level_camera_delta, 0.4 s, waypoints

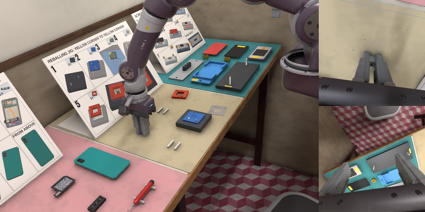R 412 298 1087, 0 100 0, -74 0 -68, 94. L -116 558 793, 0 100 0, -85 0 53, 15. Base. Camera 570, -6 51 86, 99 11 0

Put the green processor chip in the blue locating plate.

R500500500 L512459503500448500499 B500500500
